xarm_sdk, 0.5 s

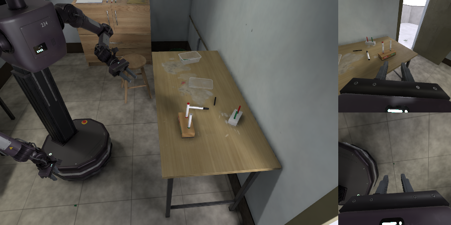R 271 -351 504, 8 4 -100, 48 -88 0, 35. L 520 148 957, 93 -16 -34, -17 -99 0, 36. Base. Camera 1079 -602 1614, -28 65 -71, 90 43 3
right.set_servo_cartesian([271.1, -350.7, 504.4, -180.0, -5.2, 28.9])
right.set_gripper_position(269)
left.set_servo_cartesian([519.7, 148.1, 956.9, -179.4, -70.0, -10.3])
left.set_gripper_position(276)
base.move(0.0, 0.0, 0.0)

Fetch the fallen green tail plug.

right.set_servo_cartesian([273.1, -350.5, 503.5, -179.9, -5.1, 28.8])
left.set_servo_cartesian([523.4, 148.4, 954.8, -179.5, -69.9, -10.1])
base.move(-20.0, 0.1, 0.0)
